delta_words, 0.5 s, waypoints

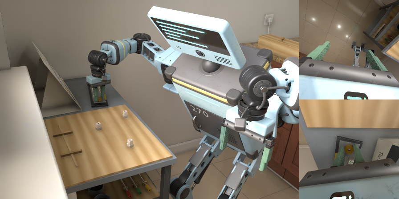R -233 652 1363, -1 100 0, -76 -1 -65, 26. L 264 468 653, 0 100 0, -68 0 74, 110. Base. Camera 697, 1 43 90, 100 -3 0

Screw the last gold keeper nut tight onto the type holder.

R right 1 up 1 cw 54 close 5 L left 1 B500500500
